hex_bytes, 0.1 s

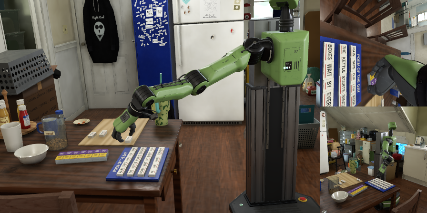R -181 513 1345, -6 78 63, -88 25 -40, 30, tips 15 24 124, 23 69 126, 6 69 125, -10 41 66. Base. Camera 653, -2 28 96, 100 7 0

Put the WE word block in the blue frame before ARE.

7EF80580980B7F87E4B12800800800800800800800800800800800800800800800
